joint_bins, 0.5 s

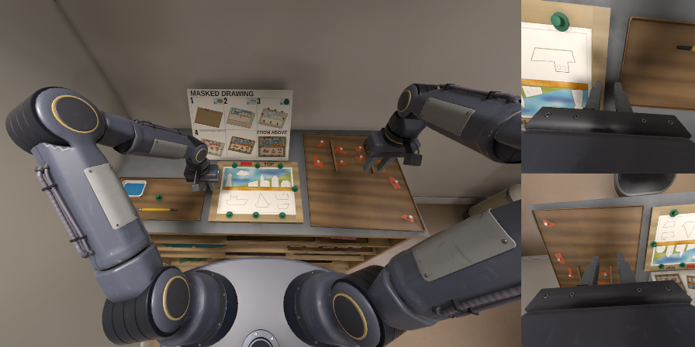R joints -18 11 -32 103 -15 63 -7, 401 -328 272, 0 0 -100, 0 100 0, 30. L joints 8 44 9 106 -45 39 35, 451 200 69, 0 0 -100, 2 100 0, 21. Torso joints 566. Base. Head 0 56. Camera 44 0 768, 56 0 -83, 0 -100 0

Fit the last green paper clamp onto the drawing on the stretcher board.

128 128 128 128 128 127 128 70 191 115 132 116 135 129 56 49 129 128 128 128 128 128
